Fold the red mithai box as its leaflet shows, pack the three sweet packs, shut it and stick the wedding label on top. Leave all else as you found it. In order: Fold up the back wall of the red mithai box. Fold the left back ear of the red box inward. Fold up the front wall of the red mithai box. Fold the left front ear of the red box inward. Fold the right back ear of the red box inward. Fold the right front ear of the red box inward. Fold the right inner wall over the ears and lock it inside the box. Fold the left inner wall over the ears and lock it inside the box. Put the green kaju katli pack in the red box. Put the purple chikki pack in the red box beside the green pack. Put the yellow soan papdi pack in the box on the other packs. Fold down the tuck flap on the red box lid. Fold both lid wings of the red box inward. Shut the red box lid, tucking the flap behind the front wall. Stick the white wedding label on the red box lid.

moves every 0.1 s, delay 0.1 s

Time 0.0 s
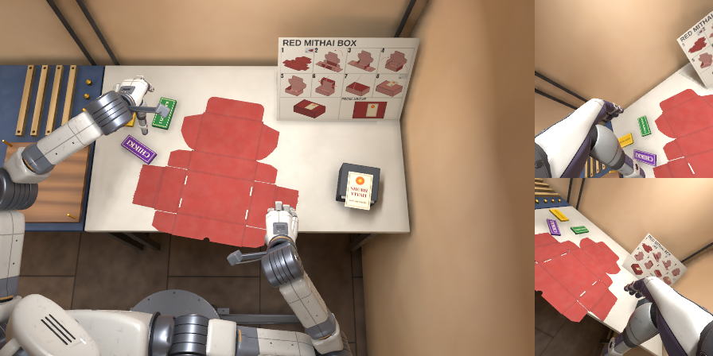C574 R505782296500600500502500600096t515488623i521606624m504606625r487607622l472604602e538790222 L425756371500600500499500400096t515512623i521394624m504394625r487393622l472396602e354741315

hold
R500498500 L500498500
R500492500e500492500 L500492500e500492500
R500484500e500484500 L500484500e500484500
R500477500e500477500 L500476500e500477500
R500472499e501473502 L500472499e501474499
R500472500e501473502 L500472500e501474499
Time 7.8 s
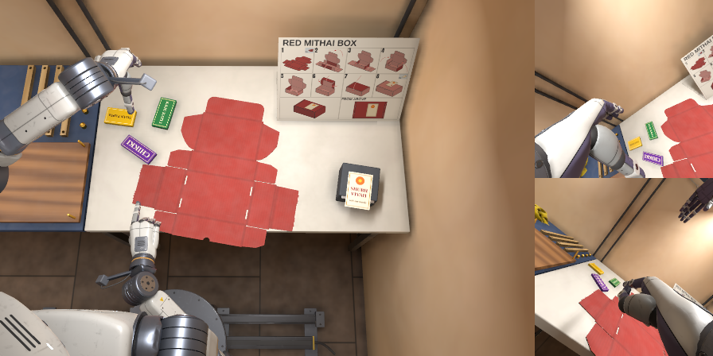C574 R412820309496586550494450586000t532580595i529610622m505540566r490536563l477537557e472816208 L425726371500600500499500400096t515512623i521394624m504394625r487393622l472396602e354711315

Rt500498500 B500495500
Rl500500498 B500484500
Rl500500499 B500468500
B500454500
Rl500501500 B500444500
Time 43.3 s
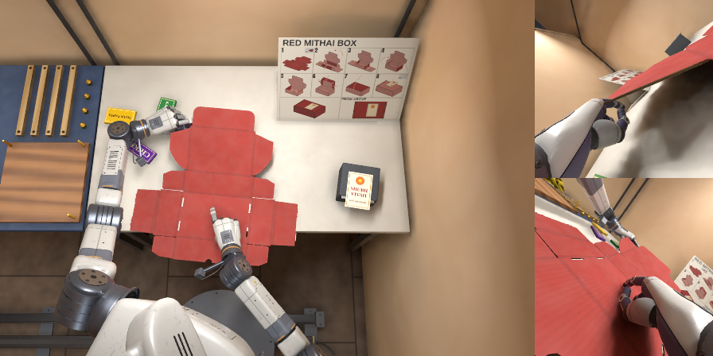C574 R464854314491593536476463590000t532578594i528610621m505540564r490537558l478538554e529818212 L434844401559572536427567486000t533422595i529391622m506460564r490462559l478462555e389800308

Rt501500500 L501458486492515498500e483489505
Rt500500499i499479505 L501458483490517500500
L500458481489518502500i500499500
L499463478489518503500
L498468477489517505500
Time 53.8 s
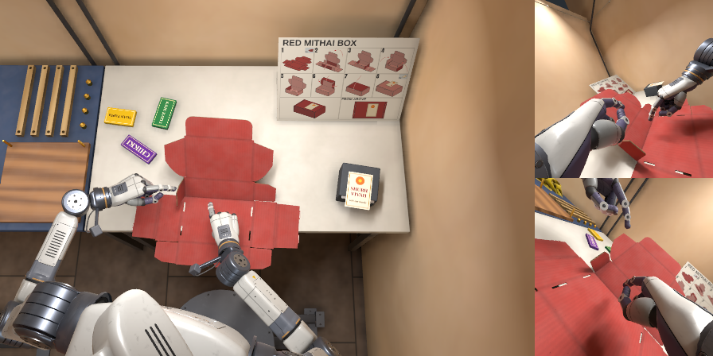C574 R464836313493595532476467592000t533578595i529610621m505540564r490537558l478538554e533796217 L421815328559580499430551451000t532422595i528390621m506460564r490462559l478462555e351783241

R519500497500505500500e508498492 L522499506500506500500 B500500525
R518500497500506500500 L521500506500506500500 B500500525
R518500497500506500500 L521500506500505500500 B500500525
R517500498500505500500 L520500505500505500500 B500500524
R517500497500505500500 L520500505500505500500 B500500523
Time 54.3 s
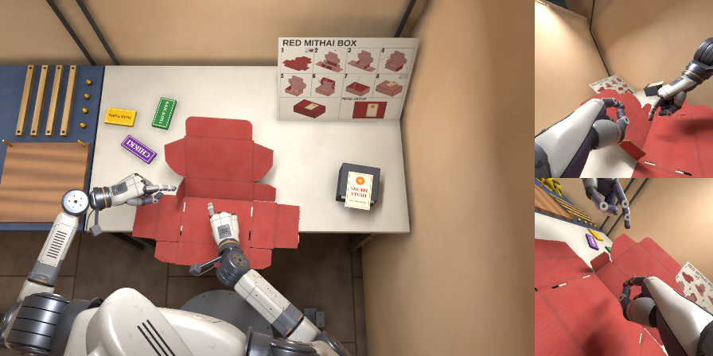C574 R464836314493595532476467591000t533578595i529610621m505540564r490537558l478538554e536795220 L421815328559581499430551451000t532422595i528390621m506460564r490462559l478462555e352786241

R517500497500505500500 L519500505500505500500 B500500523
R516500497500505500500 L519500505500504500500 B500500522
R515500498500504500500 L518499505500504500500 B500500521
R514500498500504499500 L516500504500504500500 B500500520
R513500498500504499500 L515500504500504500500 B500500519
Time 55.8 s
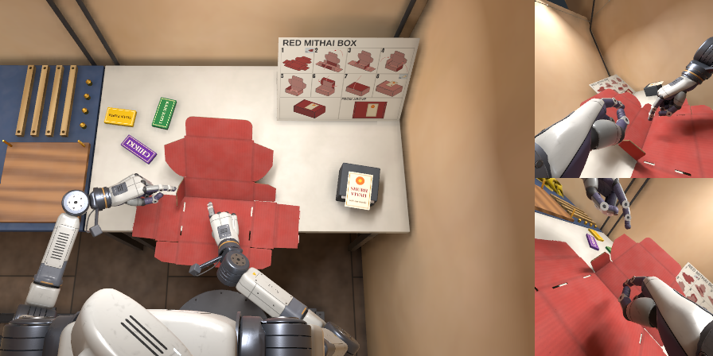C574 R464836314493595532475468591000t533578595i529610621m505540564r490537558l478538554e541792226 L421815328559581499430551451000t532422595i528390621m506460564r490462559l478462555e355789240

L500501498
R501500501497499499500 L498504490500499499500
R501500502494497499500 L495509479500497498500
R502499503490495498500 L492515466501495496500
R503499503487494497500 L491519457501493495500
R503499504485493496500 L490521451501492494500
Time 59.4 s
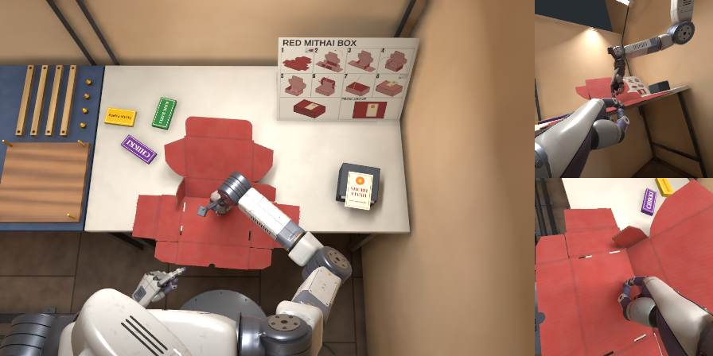C574 R469841319517587453443547567000t533578595i529610621m505540564r490537558l478538554e537783271 L428862272573559534473571435000t532422595i528390621m506460564r490462559l478462555e384789193

R499509500 L504504502500498499500
R499509501 L508508504501495498500
R498509502i501504499 L513511508502492497500
R498510504 L516512512503492497500
R498512503 L516509516503492497500
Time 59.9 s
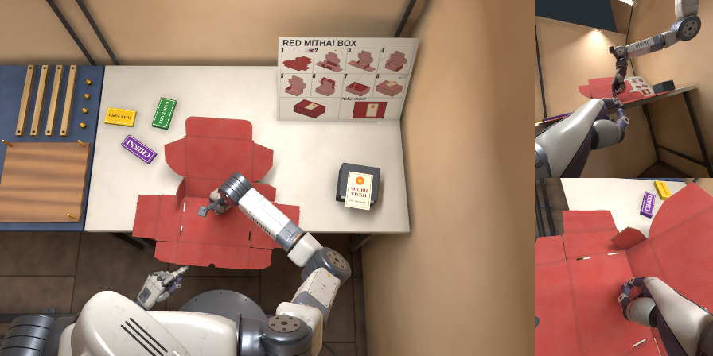C574 R467841321515588456442544568000t533578595i529601624m505540564r490537558l478538554e536784272 L433866274572556541481573435000t532422595i528390621m506460564r490462559l478462555e391791197

R499514501i500511496 L513506518503494498500
R501515499i500515495 L510503516503495499500
R502516497 L507502513502497499500e504504509
Ri500522493 L505501508e499502505
R503515496i500524492 Li500499500
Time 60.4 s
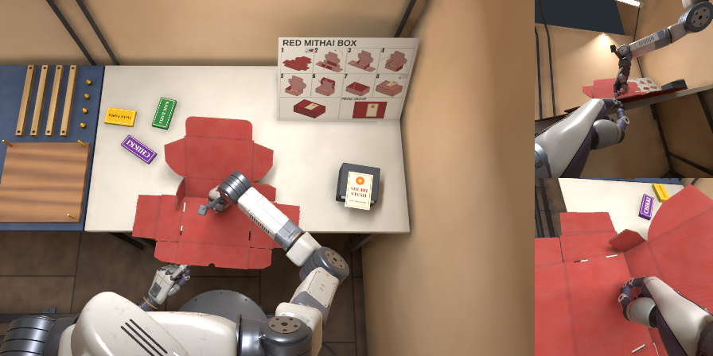C574 R467842322513589457441542569000t533578595i529596625m505540564r490537558l478538554e535784272 L438867280570552549487577437000t532422595i528391621m506460564r490462559l478462555e396794202

Ri500525492 Li501499500
Ri499523493
Ri499524492
Ri499525491
Ri499527491 L499501503
Ri499529489 L498502504i500499500
hold
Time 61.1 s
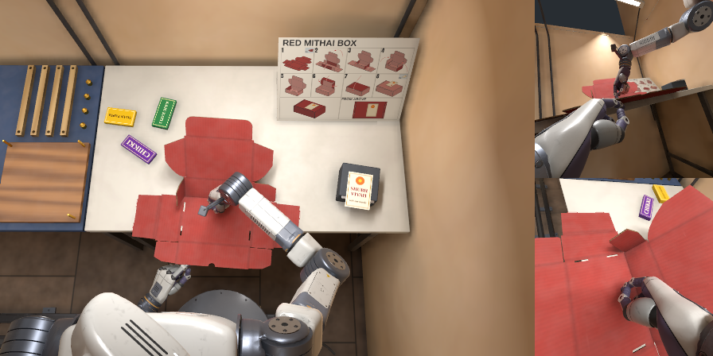C574 R467842322513589457440542569000t533578595i528597624m505540564r490537558l478538554e536784271 L438867280570552549487577437000t532422595i529391622m506460564r490462559l478462555e396794203

Ri499530486
Ri499532484 Li500499499
Ri499528484 Li500498499
Ri498523485 Li500499499
Ri497516488
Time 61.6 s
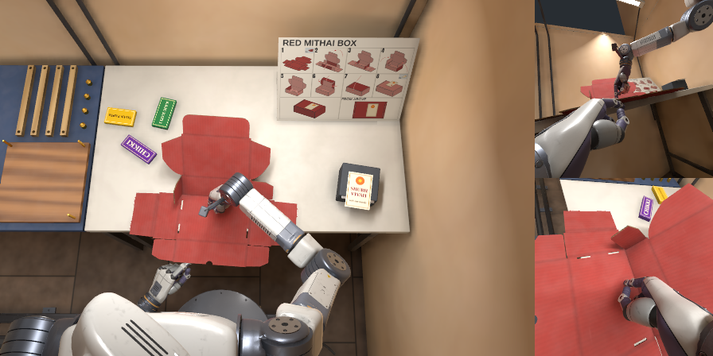C574 R467842322512590458440541569000t533578595i530623615m505540564r490537558l478538554e536784271 L437867281570552549487577437000t532422595i529389621m506460564r490462559l478462555e396794203

Li500501500
hold
Ri495496502 L499500502
Ri495498501 L499496503500499501500
Ri495497501 L499491504
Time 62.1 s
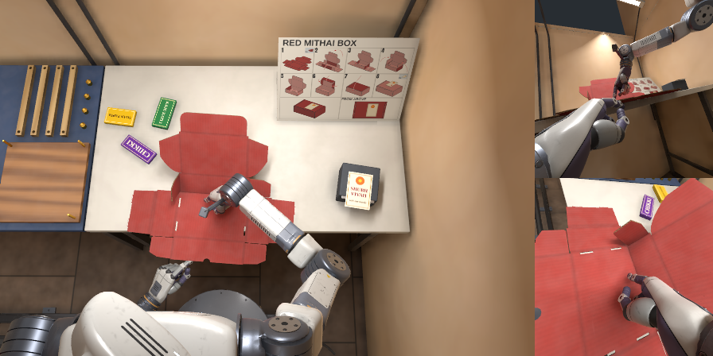C574 R467843322513590458440541569000t533578595i531631609m505540564r490537558l478538554e536784271 L437867281570552549487577437000t532422595i529390621m506460564r490462559l478462555e396794203

Ri495494503 L499484504501499503500
Ri495492503 L499479505501500505500i500499500
Ri495489505 L500475508502500508500
Ri495484508 L499474512503500509500i500498500
Ri494480510 L499475516503500511500e492492484
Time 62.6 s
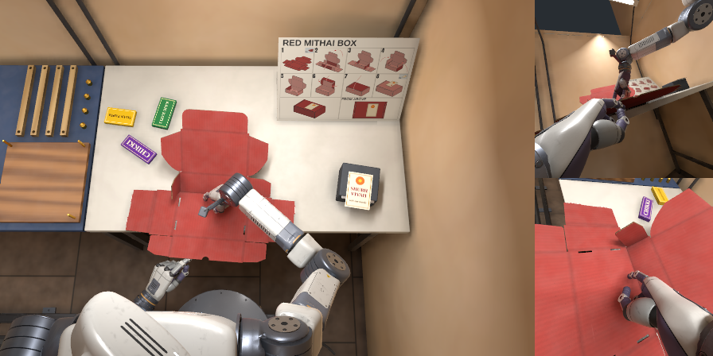C574 R466843322512590459440540569000t533578595i531629609m505540564r490537558l478538554e536784271 L437857283564557551480577439000t532422595i529392622m506460564r490462559l478462555e395790193

Ri494479511 L498476521502501511500i500497499
Ri494476512 L498479525501502512500
Ri494476512 L497482529500503511500i500498499e474501505
Ri494472512 L497487531498504512500i500497498e463504514
Ri494473513 L495493531497504512500e460505520
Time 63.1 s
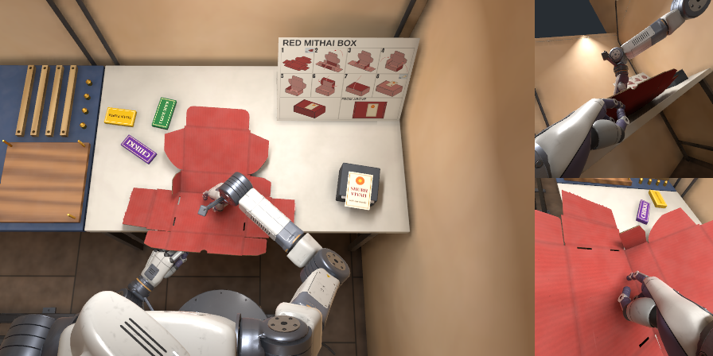C574 R466842323510591459440538570000t533578595i531626611m505540564r490537558l478538554e536784271 L435848293555566550465573442000t532422595i529390622m506460564r490462559l478462555e389788191

Ri494470513 L495499529497503511500
Ri494470513 L495503525497502509500i499498499
Ri494469513 L496507521497502507500
Ri494468513 L496509519498503506500
Ri494466513 L496509516498503505500i499500500
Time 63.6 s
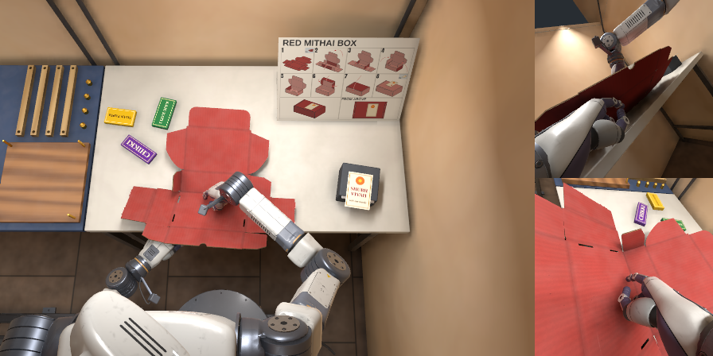C574 R465841324509591460440537571000t533578595i530624614m505540564r490537558l478538554e536784271 L433850305546576545450564442000t532422595i529388620m506460564r490462559l478462555e374791203

Ri494465513 L497507513498502504500i500502501
Ri494464512 L498505508m500500499
Ri494464512 L500503504
Ri493463512
Ri493461512 Lm499501500
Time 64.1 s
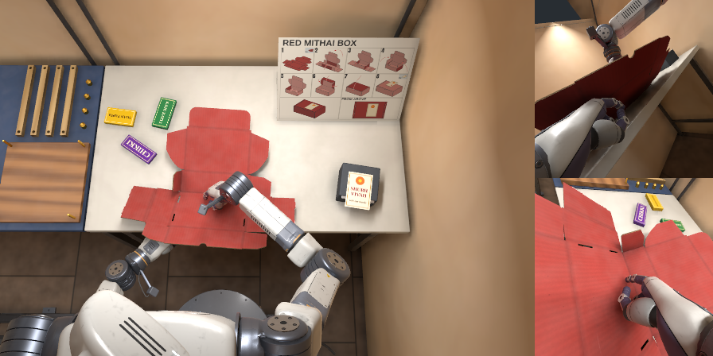C574 R465841324509592461440536571000t533578595i530623615m505540564r490537558l478538554e536784271 L432852308544578544447562442000t532422595i529390621m506459564r490462559l478462555e373792207

hold
L501501499
R509521488 L501501493498500498500
R508521489i494464509 L500501485499499496500
R507520489i493464508 L499501478499498494500
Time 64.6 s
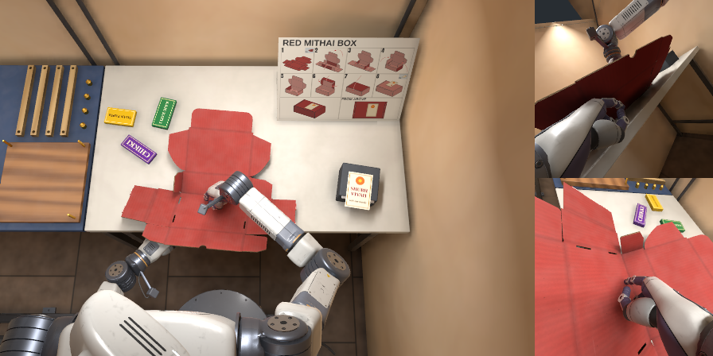C574 R465841325508591460440536571000t533578595i530616619m505540564r490537558l478538554e536784271 L432852306546577544449564442000t532422595i529390621m505460564r490462559l478462555e374792204

R506519490 L500502473499498493500m501499500
R505519491i492466506 L500504472499498491500
R505519493i493470504 L501508472500498489500
R505518494i493473502 L503511473500497488500
R505516495i494479501 L504514474500497487500
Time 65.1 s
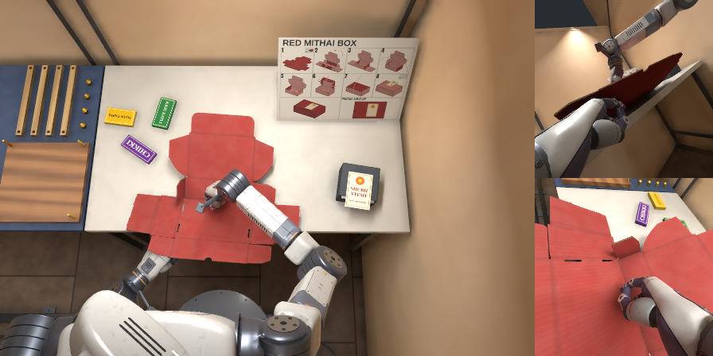C574 R464841325510590458440539570000t533578595i528592625m505540564r490537558l478538554e534784272 L432854293555570546460570440000t532422595i529391622m506460564r490462559l478462555e381790196

R503513496i496490500 L505516476499497486500
R501509498i498500501 L504518479499498487500i500498499
R499507500i499506501 L503520483499498488500
R499506501t499502498i500511501 L503521487499498490500
R499505502i501515501 L503522491499498491500
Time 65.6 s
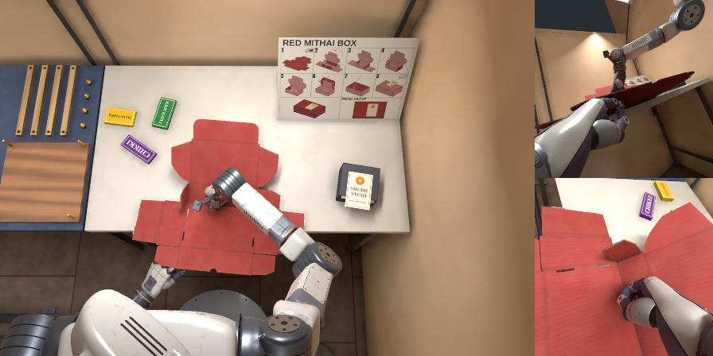C574 R463843324515588455442545568000t533576596i522576625m505540564r490537558l478538554e531784274 L434861283566558548479576438000t532422595i529390621m506460564r490462559l478462555e391791196

R499504502i501520500 L504519496499498493500i500499500
R499504502i502523500 L503515501499499496500
R499504502i503526498 L502509503499499498500
Ri503529497 L501505502
R499504500i504531495
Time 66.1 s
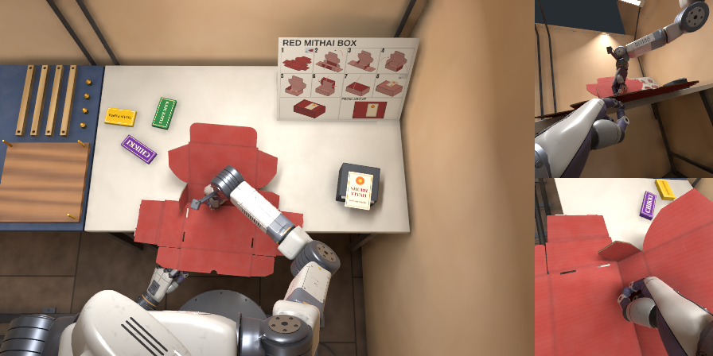C574 R463843325516587454442546567000t533577596i523581626m505540564r490537558l478538554e530783276 L436868282570552549487577437000t532422595i529389621m506460564r490462559l478462555e394794204

R500501500i505532494
R500498500i506533493
R500494500i506530492
R499492500i505524491 Li501501500
R499491500i504518491
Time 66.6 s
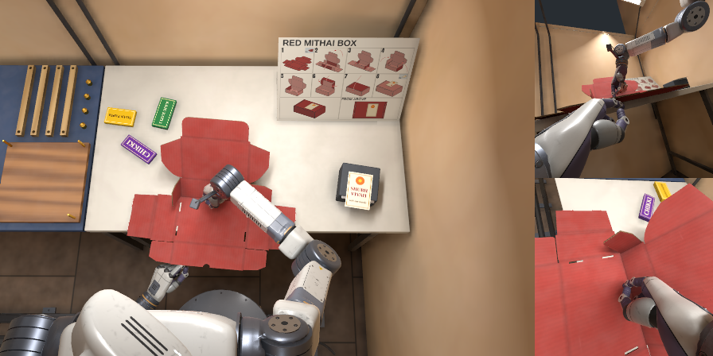C574 R463840325516587454442546567000t533578595i529614620m505540564r490537558l478538554e531783276 L436868282570552549487577437000t532422595i529389621m506460564r490462559l478462555e395794204

R500492500i500499500 Li500501500
Ri498490505
Ri497487506
hold
hold
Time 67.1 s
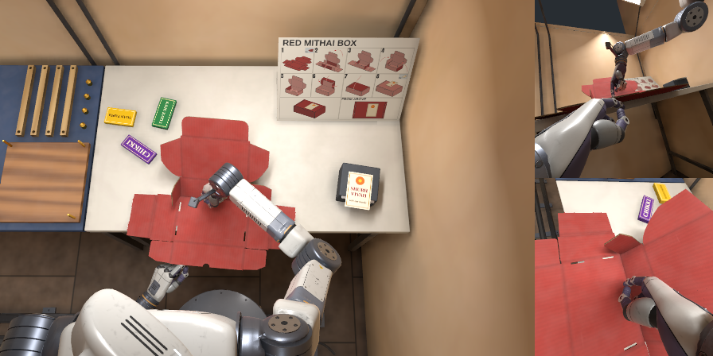C574 R463838325517587454442547567000t533578595i529611621m505540564r490537558l478538554e531783277 L436868282570552549487576437000t532422595i529391621m506460564r490462559l478462555e395794204

hold
hold
L500500499
L500500498
hold
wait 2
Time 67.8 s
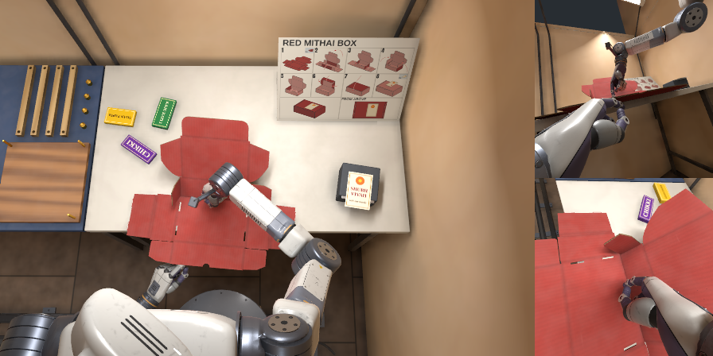C574 R463838325517587454442547567000t533578595i529610621m505540564r490537558l478538554e531783277 L436868281570552549487576437000t532422595i529391621m506460564r490462559l478462555e395794203

R502499497501497500500
R505499494501493501500
R509498490502487501500
R511498488502484502500
R511497486502482502500
R512499486502482502500
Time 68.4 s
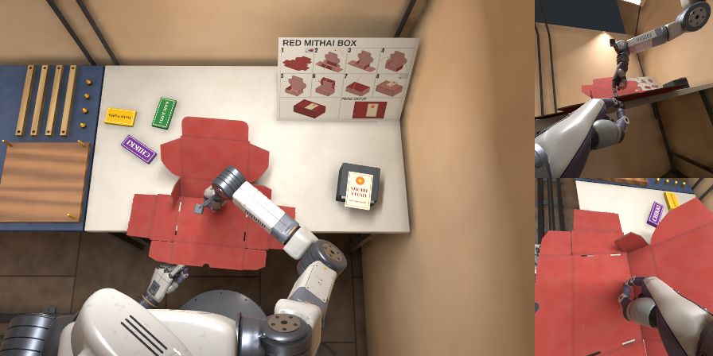C574 R467837321523589460431544557000t533578595i529610621m505540564r490537558l478538554e536782275 L436868281570552549487576437000t532422595i529391621m506460564r490462559l478462555e395794204

R511501487502481501500e516494499
R510503489502481501500
R508505492502484501500
R506508494501487501500
R503511496500492500500 L500501500
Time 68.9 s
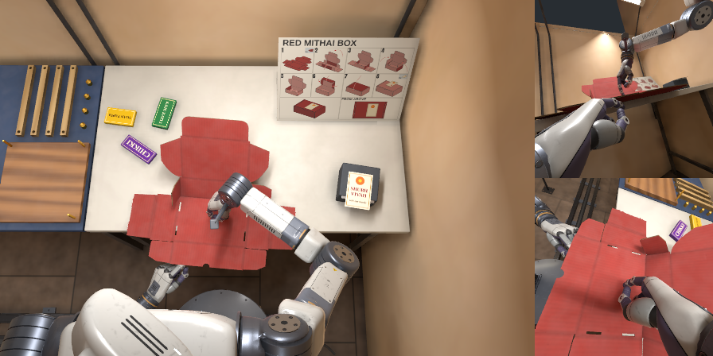C574 R471838317531590470417541538000t533578595i529610621m505540564r490537558l478538554e542780274 L436868281570552549487576437000t532422595i529391621m506460564r490462559l478462555e395794203

R501513498
R499512500
R500510501
R502509501 Li500499500
R504509502
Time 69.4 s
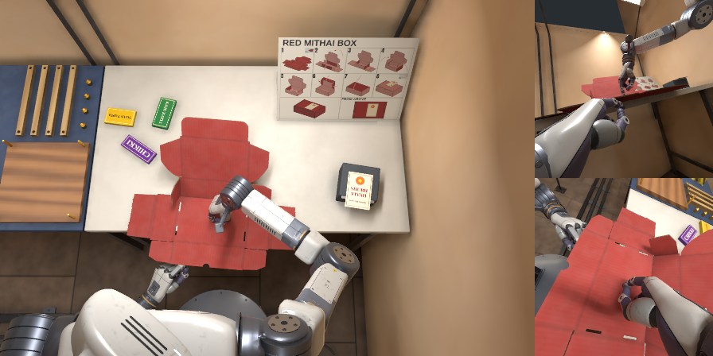C574 R471842316531591473414539532000t533578595i529607622m505540564r490537558l478538554e542780273 L436868281570552549487577437000t532422595i529391621m506460564r490462559l478462555e395794204

R505510504i499504499
R506511506
R506513506i497505498
R506515505i494506498
R505516503500501495500i492507498
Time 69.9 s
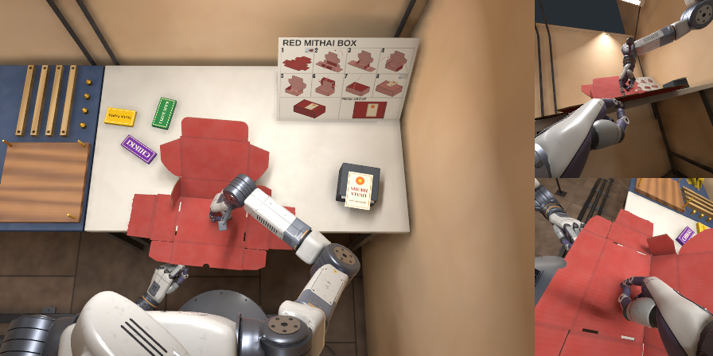C574 R472843318529592473412537531000t533578595i535606622m505540564r490537558l478538554e542780274 L436868281570552549487577437000t532422595i529390621m506460564r490462559l478462555e395794204

R505517501i491506499 L500500502
Ri490507498 L501497501500501499500e495498497
Ri489509498 L502493501
Ri488510497 L503488501500501501500
Ri487509498 L503484501500501502500
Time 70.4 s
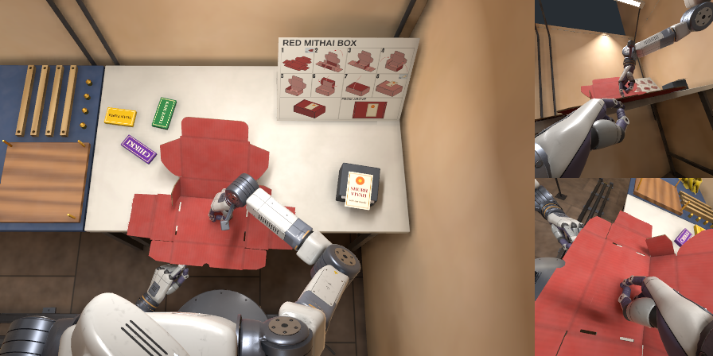C574 R472843318527593474411534531000t533578595i535605622m505540564r490537558l478538554e542780273 L436867280570552549487577437000t532422595i528391622m506460564r490462559l478462555e393794203

Ri486511497 L502481502500500504500
Ri486512496 L501480504501500505500
Ri485512496 L500481507502500506500i502497498
L500482508502500506500
Ri484511495 L499485509502500505500
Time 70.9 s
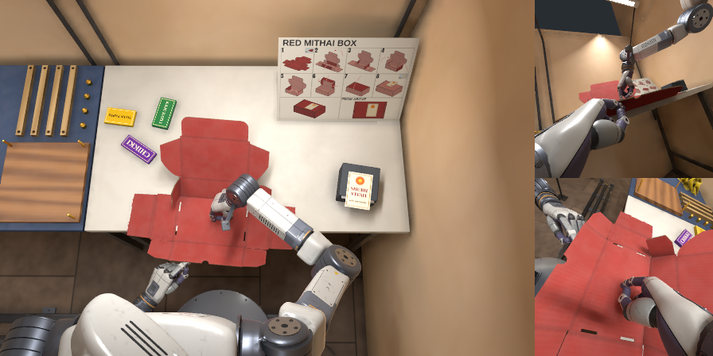C574 R472843318526593474411534530000t533578595i533606623m505540564r490537558l478538554e542780273 L437859281567556549482577438000t532422595i527395623m506460564r490462559l478462555e393790194

R505517502i484514493 L499489508501500504500i503492497
Ri485513493 L499494507i503491497
Ri485511495 Li503490496
Ri485510495 Li502490496
Ri487507496
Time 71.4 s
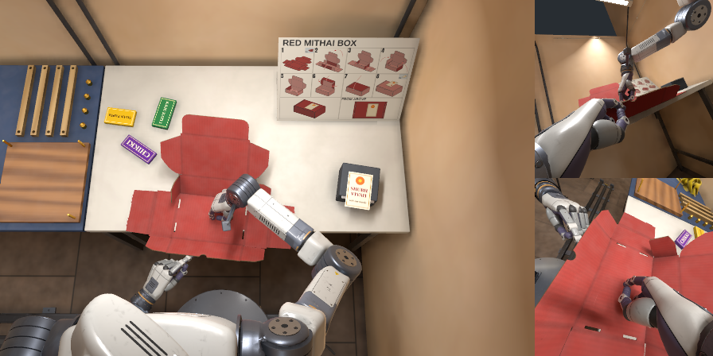C574 R472843318526593475411533530000t533578595i528612620m505540564r490537558l478538554e543780273 L436854283564559550477576440000t532422595i529394622m506460564r490462559l478462555e392788191

Ri488506497 Li501490496
L499498505501500501500
Ri489505497 L497494509501501503500i501491497
Ri489505497 L495489514502502505500e486499500
L494486520501504507500i501490496e481499501
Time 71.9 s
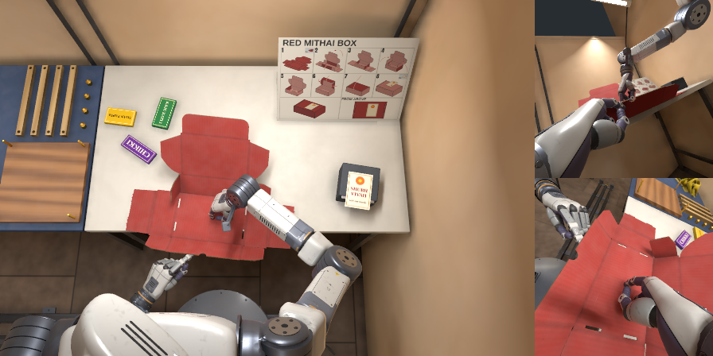C574 R472843318526593475411533530000t533578595i527612620m505540564r490537558l478538554e543780273 L436853283563559551476577441000t532422595i529392622m506460564r490462559l478462555e392788191

Ri490504498 L494485524501504509500e479500504
Ri491501500 L495487528500503510500i501490496e476502508
Ri491502499 L496491529499503511500i500490496e471503513
Ri494500500 L496495530497503511500e470504518
Ri495498500 L495499528497503510500i499491496e474504521
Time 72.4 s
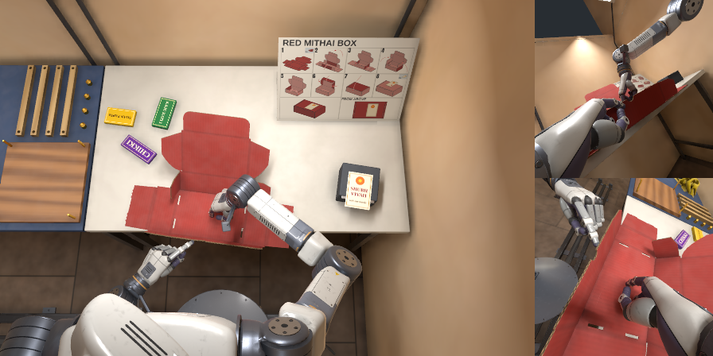C574 R472843318526594476411533531000t533578595i524616619m505540564r490537558l478538554e543780272 L434847294555569547459571444000t532422595i531388621m506460564r490462559l478462555e378789196

Ri496497501 L495504525498502508500i498494497e478504521
Ri496496501 L494507523498502507500e483504521
Ri497497501 L494509521498501506500e486504521
Ri495497501 L494510518498501505500i495498499e489503518
Ri496494503 L495510515498501504500i495498499e491503515
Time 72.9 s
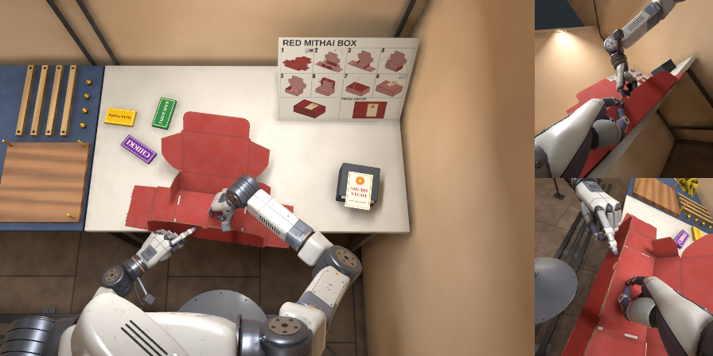C574 R472843319526594476411533532000t533578595i526615619m505540564r490537558l478538554e543780272 L432849304548577543447564445000t532422595i533384618m506460564r490462559l478462555e369791206

L496508511i494498499
Ri497493503 Li494500500
Ri497494503 Li495502501
Ri498493503 Li495504502
Ri498493503 Li496505503
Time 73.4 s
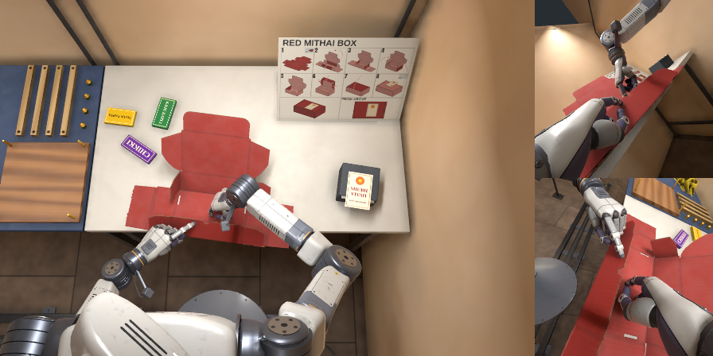C574 R472843319526594476411533532000t533578595i527614620m505540564r490537558l478538554e542780273 L431850307547578542444563445000t532422595i530381617m506460564r490462559l478462555e368791208

Ri498491504 L498504503498499501500i496506503
Ri498491504 L498505504498499502500i497507503
Ri498490504 L497505506497500503500i497507503
Ri498489504 L497506508496501505500i497509503
L496507510496502506500i497509504
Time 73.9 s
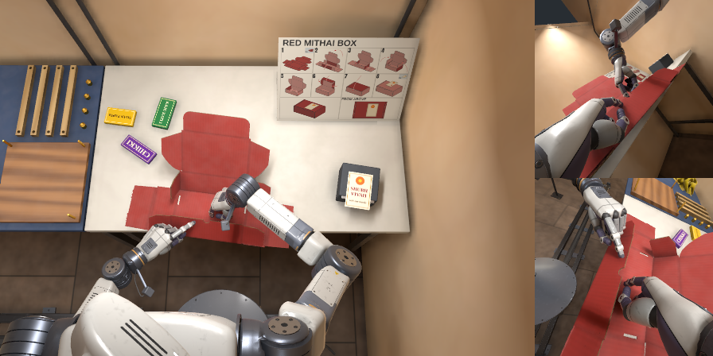C574 R472843319526594476411533533000t533578595i528614620m505540564r490537558l478538554e542780273 L431850307546579541443561445000t532422595i528383618m506460564r490462559l478462555e367791209

Ri498488504 L495508510496501506500i497510504
L495509509496500505500i496510504
L494505506i495511505
Ri498488503 L492502501496499504500i494512505
L487496496i493513505
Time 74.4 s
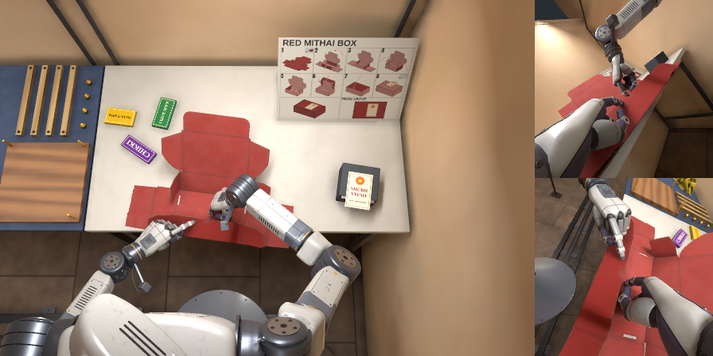C574 R472843320526594476412533534000t533578595i528613621m505540564r490537558l478538554e542780273 L430850309543582538438557446000t532422595i532384619m506460564r490462559l478462555e360790215

Ri498488504 L483492492496500503500i492515505
Ri497487504 L479492488496501503500i494514504
L477494486496502503500
Ri497487504 L474497485496502504500i498506502e473479495
L472499486496502504500i499500500e474479495
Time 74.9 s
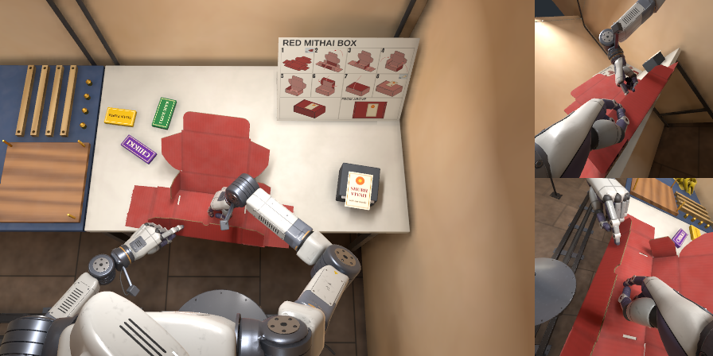C574 R471843320525594476412533533000t533578595i529612620m505540564r490537558l478538554e542780273 L422845304540585534435553445000t532422595i525400624m506460564r490462559l478462555e348783214

L470502488496503505500i500497500e475480499
Ri497486505 L469506491496504505500e477482502
L469507493495505506500i501496499e479482506
L469508496495506506500i502495498e480483509
Ri497485505 L471505503495507506500i503493497e481485516
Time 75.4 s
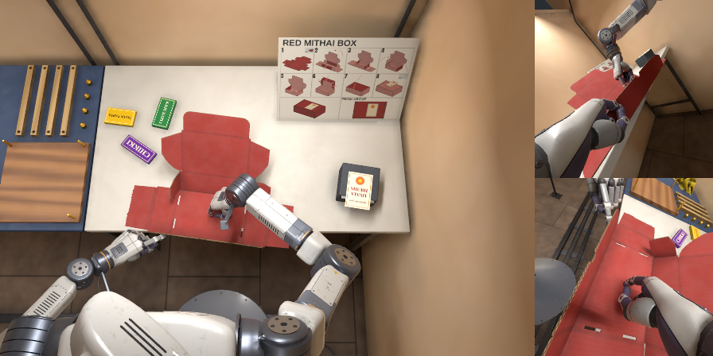C574 R471843320525594476412533533000t533578595i529612621m505540564r490537558l478538554e542780273 L407846298535590527428544446000t532422595i525398624m506460564r490462559l478462555e337774213

L475502512496509506500i503494498
Ri497485505 L484496522497511505500
Ri497484505 L494491529498512503500
L506488531499514501500
Ri497485504 L515488529499515500500
